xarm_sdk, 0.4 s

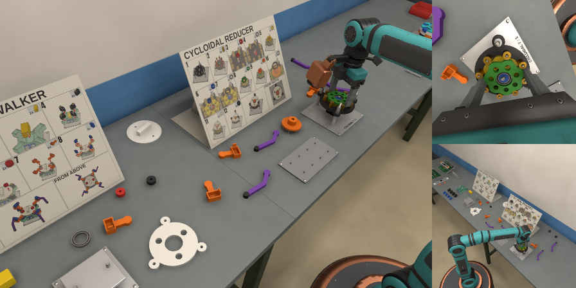R 618 -66 84, -4 0 -100, -100 7 4, 77. Base. Camera -38 772 741, 63 -36 -69, -43 -90 7
arm.set_servo_cartesian([618.3, -66.4, 84.3, 177.8, 0.1, -93.7])
arm.set_gripper_position(596)
base.move(0.0, 0.0, 0.0)

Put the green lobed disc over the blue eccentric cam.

arm.set_servo_cartesian([619.1, -66.7, 79.5, 179.9, -0.1, -93.5])
arm.set_gripper_position(519)
base.move(-0.2, 0.1, 0.0)
